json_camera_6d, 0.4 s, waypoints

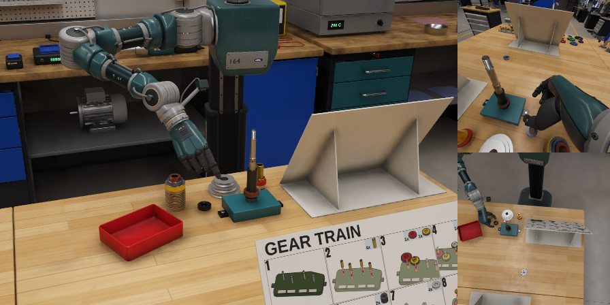R -36 40 1360, 47 75 47, 26 40 -88, 29, tips 15 16 124, 15 76 126, 6 43 74, -10 41 66, -21 39 60. Base. Camera 1583, 1 -91 -41
{"arm": {"position": [-0.036, 0.040, 1.360], "rotation": [0.845, -0.534, 0.010, 0.259, 0.395, -0.881], "gripper": 0.029, "thumb": [0.015, 0.016, 0.124], "index": [0.015, 0.076, 0.126], "middle": [0.006, 0.043, 0.074], "ring": [-0.010, 0.041, 0.066], "little": [-0.021, 0.039, 0.060]}, "base": [0.000, 0.000, 0.000]}

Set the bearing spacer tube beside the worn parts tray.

{"arm": {"position": [0.032, 0.059, 1.378], "rotation": [0.824, -0.563, 0.069, 0.336, 0.386, -0.859], "gripper": 0.027, "thumb": [0.015, 0.017, 0.124], "index": [0.015, 0.075, 0.125], "middle": [0.006, 0.044, 0.075], "ring": [-0.010, 0.040, 0.066], "little": [-0.021, 0.039, 0.059]}, "base": [0.000, 0.000, 0.000]}
